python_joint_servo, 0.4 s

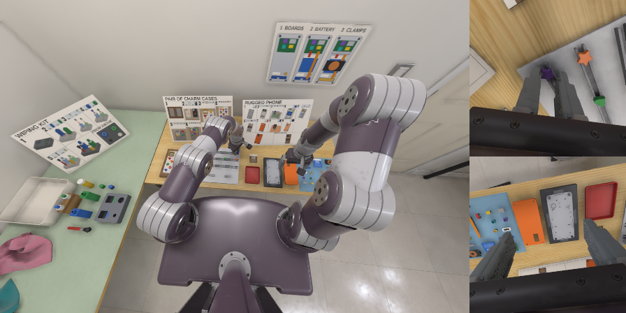R joints 11 10 34 118 0 18 -11, 336 -242 1050, 0 0 -100, 0 100 0, 94. L joints -19 83 7 56 0 34 70, 530 24 831, 0 0 -100, -78 63 0, 23. Torso joints 853. Base. Camera 9 3 1711, 48 3 -88, 6 -100 0
right.servo_j([0.191, 0.178, 0.595, 2.061, 0.001, 0.307, -0.192])
right.gripper.move(0.094)
left.servo_j([-0.335, 1.449, 0.120, 0.982, 0.004, 0.589, 1.222])
left.gripper.move(0.023)
torso.move(0.853)
base.move(0.000, 0.000, 0.000)

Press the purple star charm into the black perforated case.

left.servo_j([-0.334, 1.448, 0.119, 0.981, 0.003, 0.593, 1.222])
left.gripper.move(0.000)
